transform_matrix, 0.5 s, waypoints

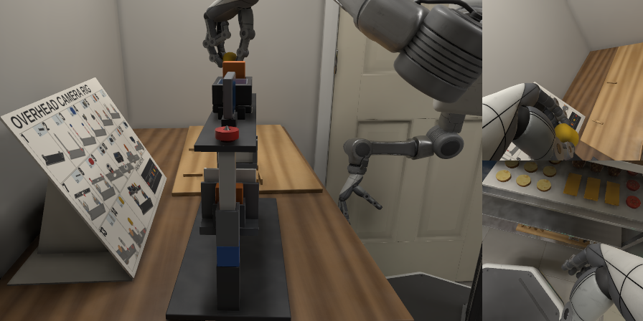R 300 -20 556, -62 1 -78, 73 36 -58, 104, tips 9 -10 133, 25 112 135, 7 113 135, -11 113 131. L 464 551 1113, 1 0 -100, -100 -2 -1, 21, tips 15 -31 134, 25 -69 135, 6 -69 135, -11 -46 60. Base. Camera 7 1220 1177, 51 -79 -33, -84 -54 0
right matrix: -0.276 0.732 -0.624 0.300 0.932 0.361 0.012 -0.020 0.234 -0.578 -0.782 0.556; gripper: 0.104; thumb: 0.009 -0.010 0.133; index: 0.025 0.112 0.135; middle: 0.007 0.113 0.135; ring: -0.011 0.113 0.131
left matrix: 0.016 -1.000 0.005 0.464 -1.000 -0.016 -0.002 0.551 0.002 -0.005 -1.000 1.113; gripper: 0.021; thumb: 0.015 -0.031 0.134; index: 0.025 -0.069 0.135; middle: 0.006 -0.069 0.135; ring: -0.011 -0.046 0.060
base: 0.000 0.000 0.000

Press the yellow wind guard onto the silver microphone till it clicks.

right matrix: -0.276 0.732 -0.623 0.300 0.932 0.361 0.011 -0.020 0.234 -0.578 -0.782 0.556
left matrix: 0.020 -1.000 0.004 0.405 -1.000 -0.020 0.003 0.624 -0.003 -0.004 -1.000 1.153; gripper: 0.007; thumb: 0.016 -0.050 0.128; index: 0.024 -0.059 0.132; middle: 0.006 -0.060 0.131; ring: -0.011 -0.045 0.062
